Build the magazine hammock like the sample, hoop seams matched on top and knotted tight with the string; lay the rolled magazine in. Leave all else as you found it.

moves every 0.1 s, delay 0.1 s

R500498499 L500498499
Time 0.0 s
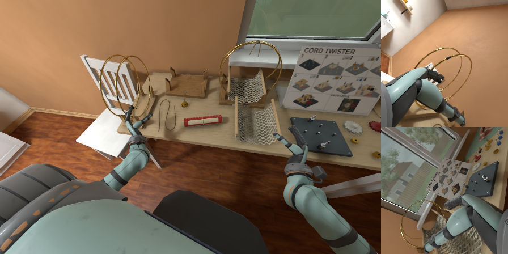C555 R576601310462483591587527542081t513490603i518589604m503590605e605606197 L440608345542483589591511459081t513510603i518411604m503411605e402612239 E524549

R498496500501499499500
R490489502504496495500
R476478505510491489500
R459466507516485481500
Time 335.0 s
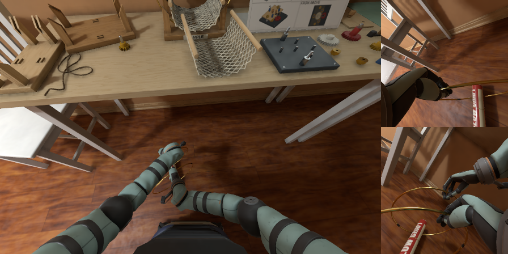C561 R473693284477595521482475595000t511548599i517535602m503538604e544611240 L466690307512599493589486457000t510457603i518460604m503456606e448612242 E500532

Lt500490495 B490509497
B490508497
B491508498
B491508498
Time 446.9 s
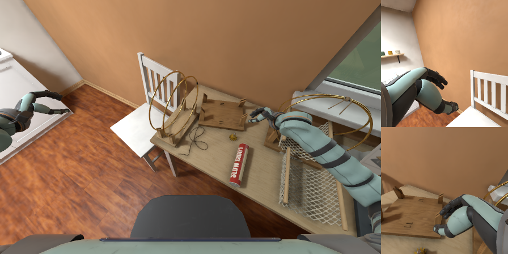C556 R570621343450582528550500587024t513521604i517558605m503558605e620592247 L389583330535570562556537426044t512489605i518432605m503433606e376590218 E500550

R500509499e499524501 L500509499e495510499
Re499515501 L500502498501500500500e495503499
hold
L501497498
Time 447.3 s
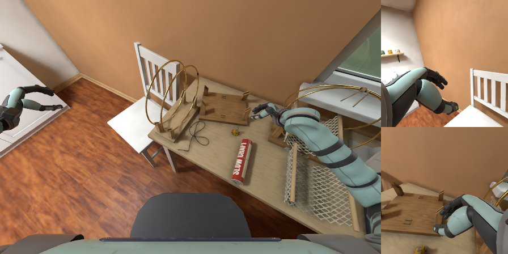C557 R570616339450582528550500587024t513521604i517558605m503558605e619593244 L389579326535570562556537426044t512489605i518432605m503433606e374586214 E500550

R500499498
hold
R500501499
R496510496
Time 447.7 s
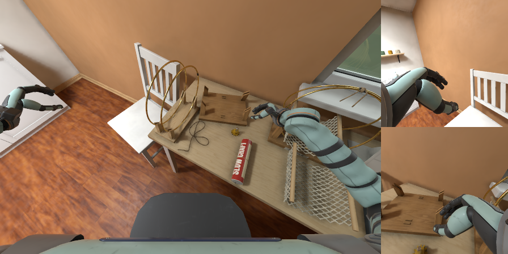C557 R570616340450582528550500587024t513521604i517558605m503558605e619594244 L390579326535570562556537426044t512489605i518432605m503433606e374586215 E500550

R492520491
R489527487
R488531485
R488529489
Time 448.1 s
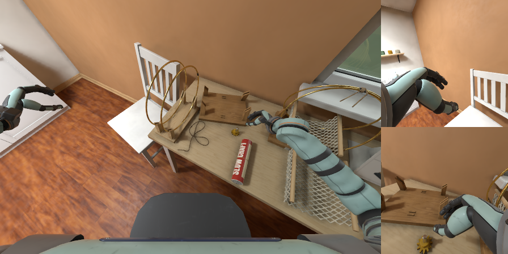C557 R566626336450582528550500587024t513521604i517558605m503558605e616599241 L390579326535570562556537426044t512489605i518432605m503433606e374586214 E500550

R489524494 L500499499
R491519499
R491516502
R491515504
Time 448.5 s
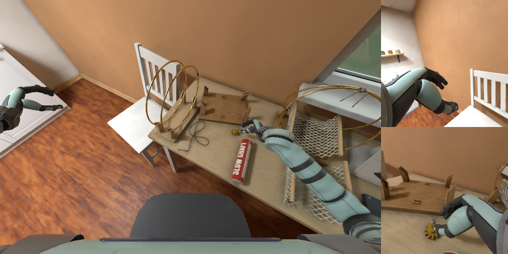C557 R561637334450582528550500587024t513521604i517558605m503558605e611605237 L389579327535570562556537426044t512489605i518432605m503433606e374586214 E500550

R492513504
R495507502
hold
hold
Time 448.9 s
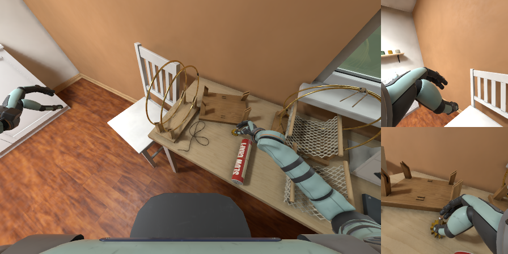C557 R558642336450582528550500587024t513521604i517558605m503558605e607609238 L389579326535570562556537426044t512489605i518432605m503433606e374586214 E500550

Rt500503500i500497500m500497500
Rt500505500i500494500m500495500
Rt500505500m500495500
Rt500505500i500494500m500494500
Rt500504500i500494500m500494500
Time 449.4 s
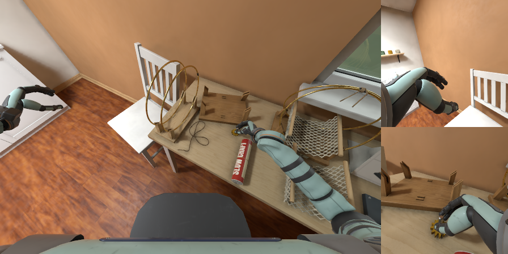C557 R558642336450582528550500587016t513525604i517553606m503554605e606609238 L389579326535570562556537426044t512489605i518432605m503433606e374586214 E500550

Rt500504500i500494500m500494500
Rt500499500i500494500m500500499
Ri500494499
Rt500505499i500498499m500497499
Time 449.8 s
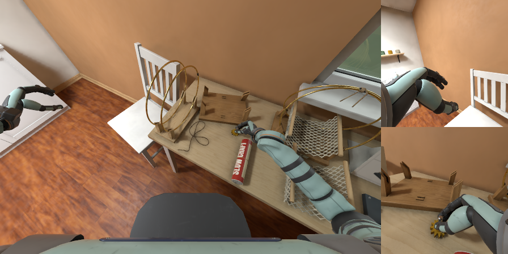C557 R558641336450582528550500587010t513526605i517546606m503551606e607609238 L389579327535570562556537426044t512489605i518432605m503433606e374586214 E500550

Rt500510497i500497498m500495499
Rt500508498i500499499
hold
Rt500505499
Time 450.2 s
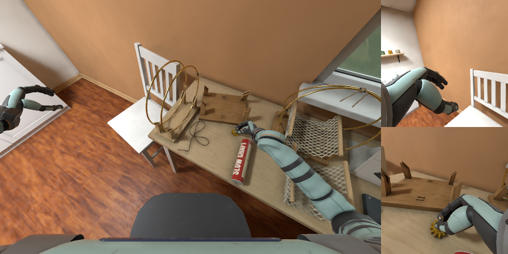C557 R558641336450582528550500587007t513528605i518545605m503550606e607609238 L389579327535570562556537426044t512489605i518432605m503433606e374586214 E500550

hold
hold
R498496500501499500500
R496493502501498500500
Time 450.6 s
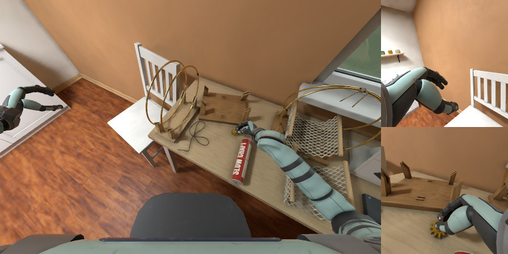C557 R558641336450582528549500587008t513527605i518545605m503550605e607609238 L389579327535570562556537426044t512489605i518432605m503433606e374586214 E500550

R491494505500496500500
R487497507500494500500
R485498508500493500500t500504499i500497499
R485498508500493500500t500503499i500499499
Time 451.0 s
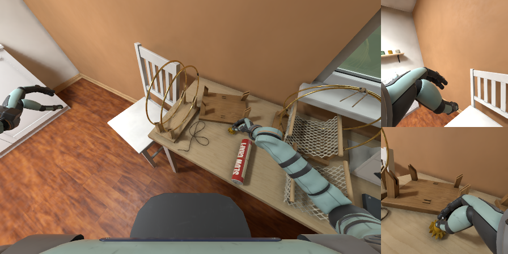C557 R554640338448582525543499590003t513530604i518544605m503547605e606608242 L389579327535570562556537426044t512489605i518432605m503433606e374586214 E500550

R486499507500494500500i500499500m501498499
R489500505500496501500
R494502502500497501500
R498503501t499503499
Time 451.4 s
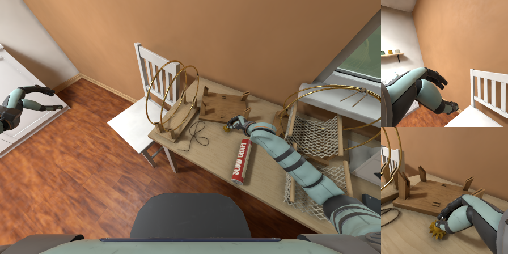C557 R548640341446581521536500593003t514530604i518544605m504547604e605608248 L389579326535570562556537426044t512489605i518432605m503433606e375586214 E500550

R500503500t499504499m500499500
R501502499t499506499i500498499
Rt499507498
hold
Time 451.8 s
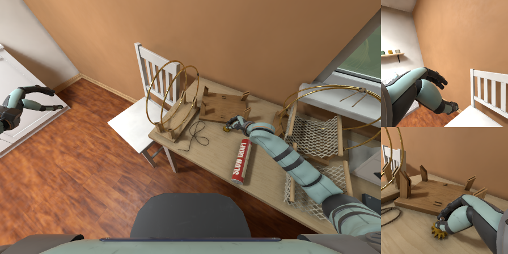C557 R547641342446581521535500594003t513529605i518543605m504546603e605608249 L389579327535570562557537426044t512489605i518432605m503433606e375586215 E500550

R501499499
hold
hold
hold
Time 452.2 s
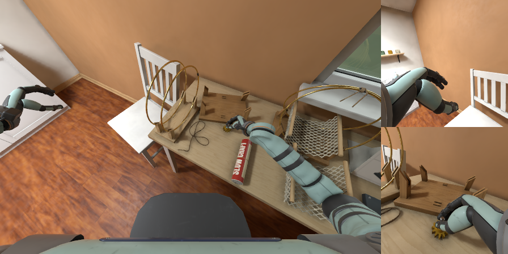C557 R547641341446581520535500594003t513529604i518543604m504546603e605608248 L389579327535570562556537426044t512489605i518432605m503433606e375586214 E500550

R501499499
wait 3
Rt501507498i499498499m500500501
Rt500503499i500499499
Rt500499500i500501500m500500499
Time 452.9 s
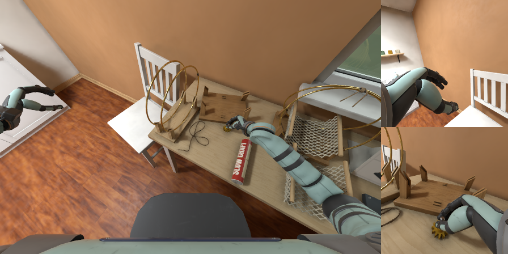C557 R548641341446581520535500594003t513530604i518543604m504546604e605608248 L389579326535570562556537426044t512489605i518432605m503433606e375586214 E500550

Rm500501500
Rt500498500i500502500m500502500
Rt500498500i500503501m500503501
Rt500497500i500504501m500505501
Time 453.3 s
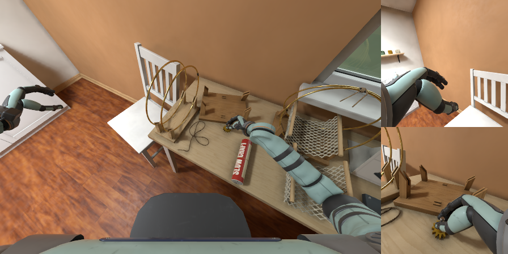C557 R548641341446581520535500594006t513527605i518545604m504547603e605608248 L389579326535570562556537426044t512489605i518432605m503433606e374586214 E500550

Rt500493500i500511501m500512501
Rt500494500i500511500m500513501
Rm499514502
Rm499504501
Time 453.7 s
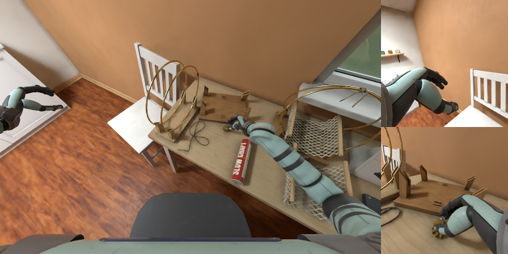C557 R548641341446581520535500594022t513522605i518555605m504558604e605608248 L389579326535570562556537426044t512489605i518432605m503433606e374586214 E500550

Rm500498501
R500498499m500496500
R503493498
R507486497
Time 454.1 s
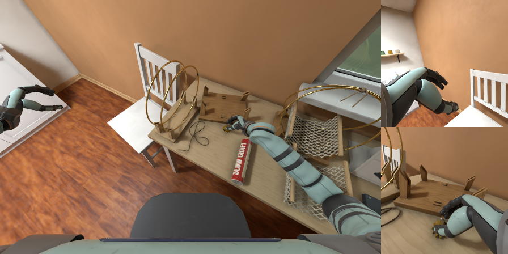C557 R548641341446581520535500594025t513520605i518557605m503559605e605608248 L389579326535570562556537426044t512489605i518432605m503433606e374586214 E500550

R510479496
R510475495
R510468496
R510459496i500501500
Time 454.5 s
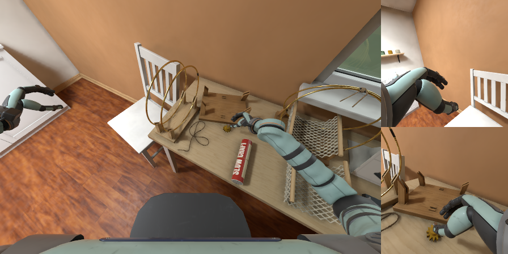C557 R551631340446581521535500594025t513520605i518557605m503558605e609604248 L389579326535570562556537426044t512489605i518432605m503433606e374586214 E500550

R506459505501499500500t500494500i500507500m500506500
R499466521501497501500t500488500i500512500m500511500
R491480535501496503500t500489500
R485494544501496503500m500507500
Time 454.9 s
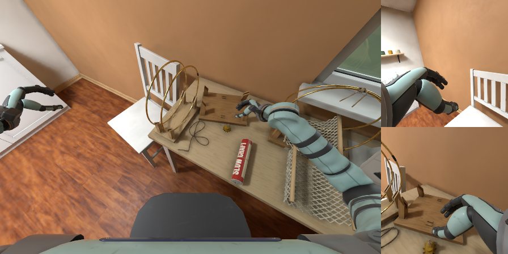C557 R552616346444581520533499595039t513514605i518565605m503565605e613597254 L389579327535570562557537426044t512489605i518432605m503433606e374586215 E500550

R481502548502496503500
R481504548503495503500
R481504548503495503500
R481503548502496503500
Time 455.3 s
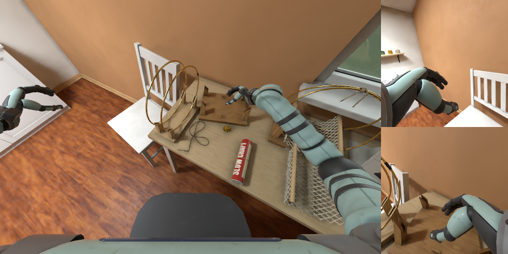C557 R544617367439577517526499597048t512509605i518569605m503570605e604596270 L389579326535570562557537426044t512489605i518432605m503433606e375586214 E500550

R481504547502496503500
R482504546502496503500
R485503539502497503500
R488503529502498502500
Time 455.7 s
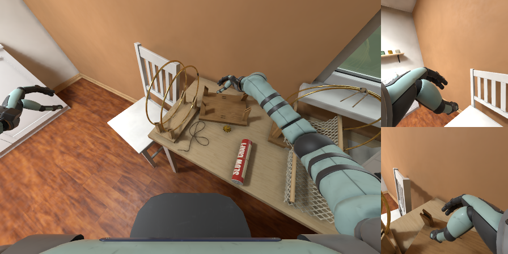C557 R537618385435574514520498598048t513509605i518569605m503570605e589590287 L389579326535570562557537426044t512489605i518432605m503433606e375586214 E500550

R493502517
R498500506501500500500
R500499500501500500500
hold
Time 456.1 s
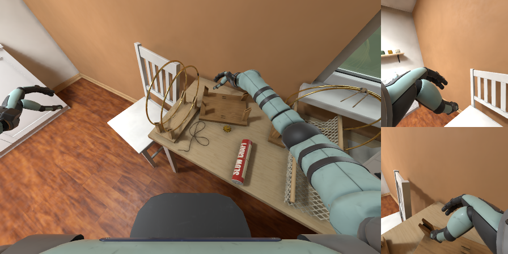C557 R534619394433573514517497598048t513509605i518569605m503570605e580586293 L390579326535570562557537426044t512489605i518432605m503433606e375586214 E500550

hold
R501499499
R500501499501500500500
R496507498504500499500
R492514498507500499500
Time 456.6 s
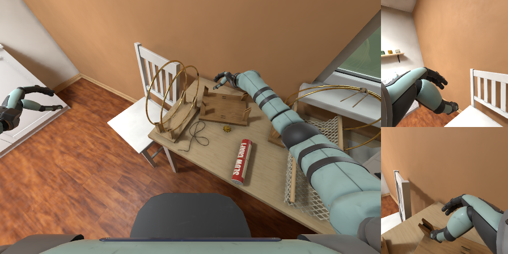C557 R533620394433573514517496598048t513509605i518569605m503570605e580587293 L389579326535570562557537426044t512489605i518432605m503433606e375586214 E500550

R490517499508500499500
R488517500507500499500
R488515501504500499500
R488513502
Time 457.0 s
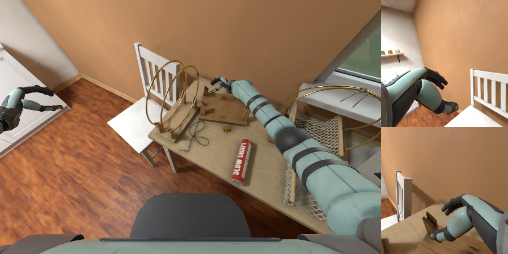C557 R529627394434572522517486598048t513509605i518569605m503570605e576591292 L389579326535570562557537426044t512489605i518432605m503433606e375586214 E500550

R488512503
R490510502
R495505500
hold
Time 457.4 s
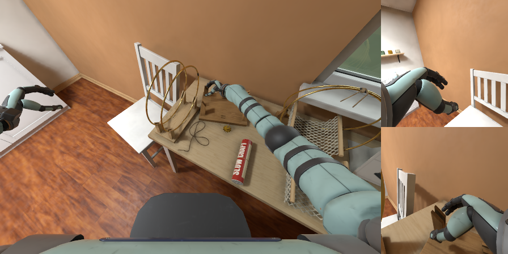C557 R524633396435572523517485597048t513509605i518569605m503570605e568590294 L390579326535570562557537426044t512489605i518432605m503433606e375586214 E500550

R501498499
Rt500504500i500496500m500497500
Rt500506500i500495500m500495500
Ri500495500m500495500
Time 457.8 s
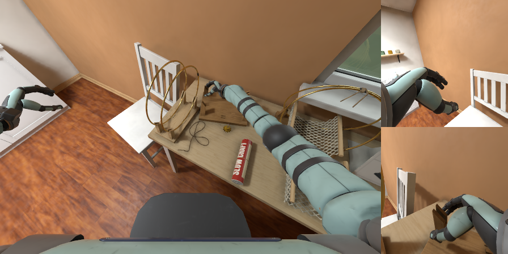C557 R523634396435572523517485597048t513509605i518569605m503570605e567590294 L390579326535570562556537426044t512489605i518432605m503433606e375586214 E500550

Rt500505500i500495500m500495500
Rt500504500i500495500m500495500
Rt500504500m500495500
Rt500504500i500496500m500495500
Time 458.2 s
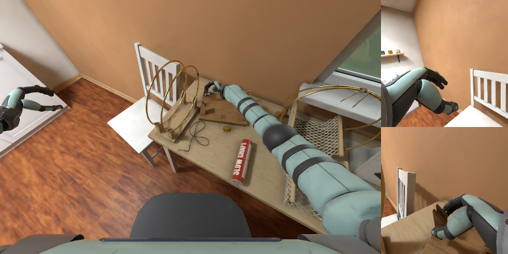C557 R523634396435572523517485597035t513515605i518563605m503563605e567590294 L390579326535570562557537426044t512489605i518432605m503433606e375586214 E500550

Rt500504500i500496500m500495500
Rt500505500i500496500m500495500
Rt500505500i500496500m500495500
Rt500505500i500496500m500495500
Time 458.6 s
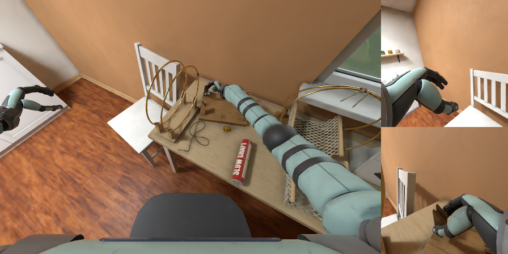C557 R523634396435572523517485597025t513520605i518558605m503557605e567590294 L390579326535570562557537426044t512489605i518432605m503433606e375586214 E500550

Rt500505500i500496500m500495500
Rt500503500i500496501m500500499
Rt500500499i500496500m500500499
Rt500509498i500496499m500496499
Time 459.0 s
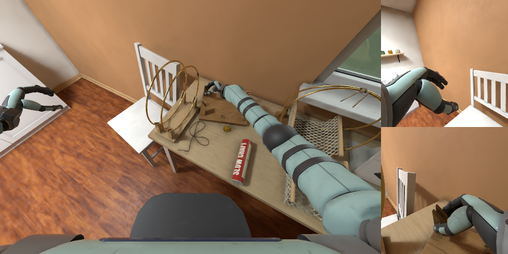C557 R523634396435572523517485597019t513523605i518554605m503554606e567590294 L390579326535570562557537426044t512489605i518432605m503433606e375586214 E500550

Rt502522492i499488495m500491497
Rt504534485i499481491m501487495
Rt505536482i499479490m501487494
hold
hold
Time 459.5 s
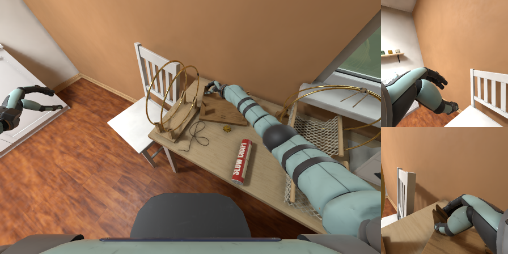C557 R523634396435572523517484597015t513525604i516552605m504553605e567590294 L390579326535570562557537426044t512489605i518432605m503433606e375586214 E500550

hold
hold
R503498499500501500500
R505498499500503500500
R509499500500505500500
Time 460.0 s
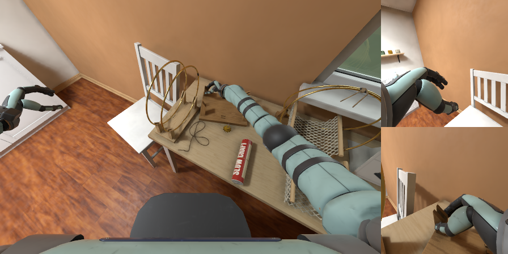C557 R524634396435572523517484597015t512525604i514552605m504553605e567590294 L390579326535570562557537426044t512489605i518432605m503433606e375586214 E500550

R513499501500506500500
R517498503500507501500
R520498504500509501500
R520498503500510500500
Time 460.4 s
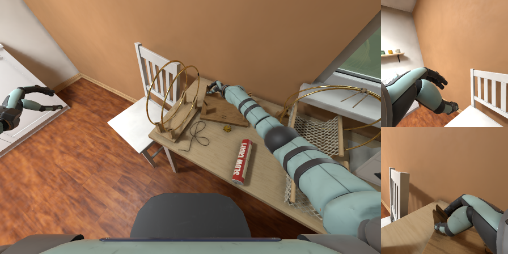C557 R528634397437572528525484596015t512525604i514552605m504553605e570591293 L390580326536570562557537426044t512489605i518432605m503433606e375586214 E500550

R520498503500510500500
R519498503500509500500
R519498503499509500500
R517499503499509500500
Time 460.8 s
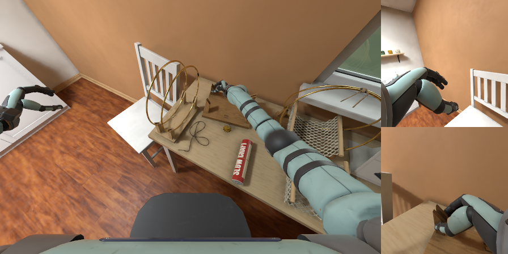C557 R535634399441572537537484591015t512525604i514552605m504553605e570593292 L390579326535570562556537426044t512489605i518432605m503433606e375586214 E500550

R514499502500508500500
R511499501500506500500
R510499500500504500500
hold
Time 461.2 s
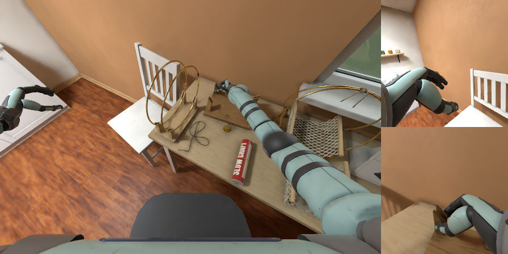C557 R540634401445572542546484587015t512525604i514552604m504553605e569594291 L390579326535570562557537426044t512489605i518432605m503433606e375586214 E500550

hold
Rt505534483i503479490
hold
hold
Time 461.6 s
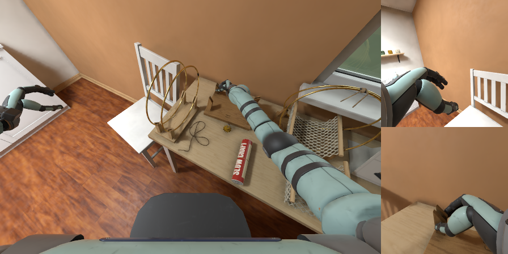C557 R541634401446572543548484587015t512525604i514552605m504553605e569595291 L390579326535570562556537426044t512489605i518432605m503433606e375586214 E500550

R503498499500502500500
R504498500500503500500
R505498500500504500500
R507498500500505500500
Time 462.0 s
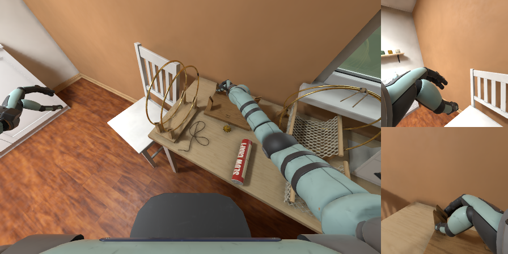C557 R542634401447572544549484585015t511525604i515552604m504553605e568595290 L390579326535570562557537426044t512489605i518432605m503433606e375586214 E500550

R509499500500506501500
R510499500500507500500
R511498500500508500500
R511499500500508500500
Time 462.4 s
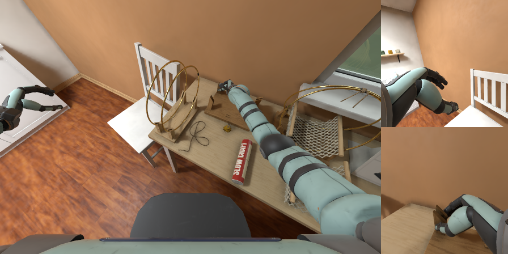C557 R544634402450572548556484581015t511525604i515552604m504554605e567596290 L390579326535570562557537426044t512489605i518432605m503433606e375586214 E500550

R510499499500507500500
R509499499500505500500
R507499499500504500500
hold
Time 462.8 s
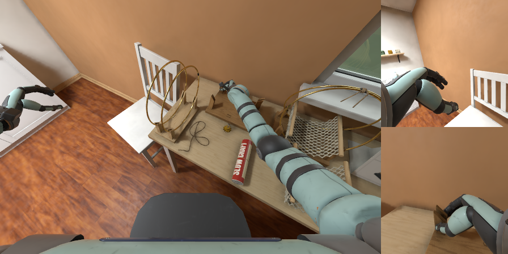C557 R547634403454572552563485576015t511525604i515552604m504554606e565597289 L390579326535570562557537426044t512489605i518432605m503433606e375586214 E500550

hold
Rt507534483m499486494
hold
R503499499500501500500
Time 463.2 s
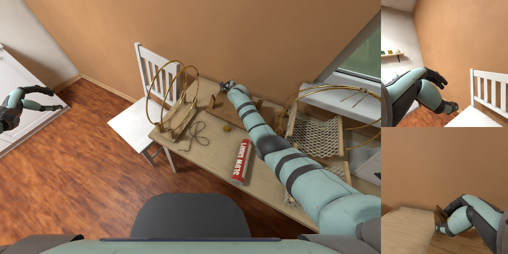C557 R548634403455572553564485575015t510525604i515552604m503554606e564597289 L390579326535570562557537426044t512489605i518432605m503433606e375586214 E500550

hold
hold
Rt506527489i502482492m501490496 L509488505499500500500
R502499498t502510498i501494499m500496499 L517478511497500500500
Rt500499500i499500500m500501500 L524471515495500500500
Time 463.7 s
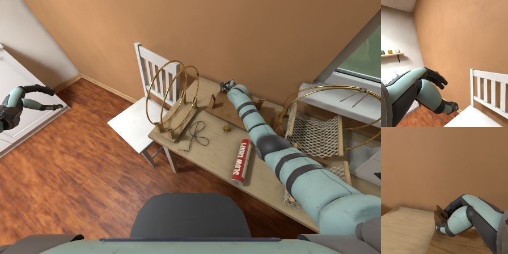C557 R548634403456572553565484575015t510525604i515552605m502554606e564597290 L391578327536570562557537426044t512489605i518432605m503433606e374585216 E500550

R502497498t499499500i499501500m500501500 L527468516495500500500
R506488493t500499499i499502499m500502499 L523472514496501500500
R511475486t500501499i500500499m500499499e517513487 L517478510497501500500
R514463479501499501500t500499500i499502500m500502500e524514483 L510486503
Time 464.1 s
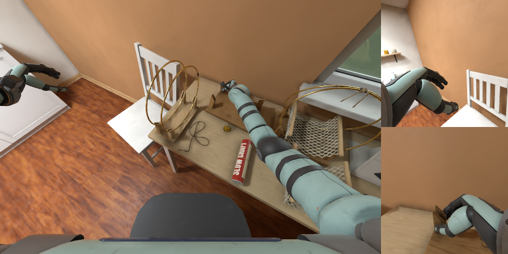C557 R549632402456572553565485574020t510522605i515554605m502556606e565599287 L401566334536574557556531424044t512489605i518432605m503433606e367572230 E500550

R513459477501496502500i500501500 L504494499
R503466482502490505500t501498500i501501501m501501500
R492476489503485508500t502500500i502501501
R486482493503483508500i502501501
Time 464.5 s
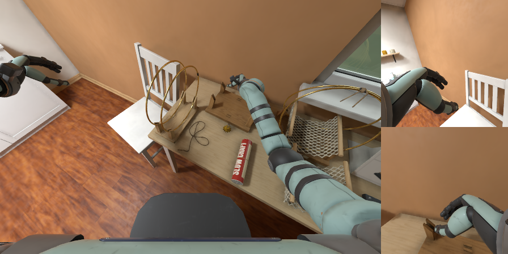C557 R553617394450570551560485578022t510522604i515555605m502557606e575604281 L403563335536575556556530423044t512489605i518432605m503433606e366568234 E500550

R485484494503483508500m501499500
R485484494504483509500i501500500
R485483494504483510500
R485484494503483509500
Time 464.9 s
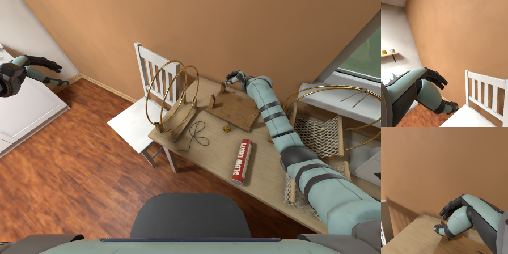C557 R546611390431561540541487590022t512522604i517556606m503557606e583600281 L403563335536575556556530423044t512489605i518432605m503433606e366568233 E500550

R485484494503483509500
R485484494504483509500
R485484494504483509500
R484483495503483509500
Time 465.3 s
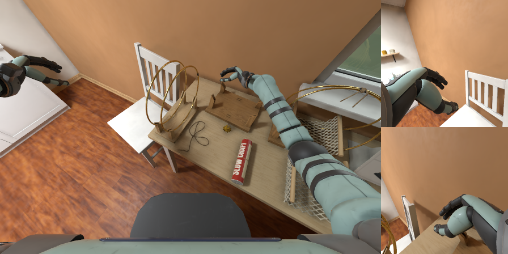C557 R538604388416549523519487597021t512522604i517556605m504556606e587596284 L403563335536575556556530423044t512489605i518432605m503433606e366568233 E500550

R484484494503483509500
R484484494504483508500
R483484494504484508500
R484485495503484508500
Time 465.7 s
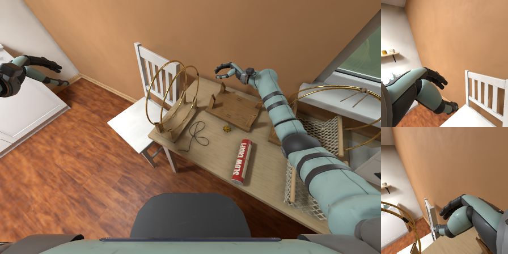C557 R532598385408538505498483599021t512522604i517556605m504556606e581592289 L403563335536575556556530423044t512489605i518432605m503433606e366568233 E500550

R486486495503485508500
R488488495502488506500
R492491496501491504500
R496494497501495503500
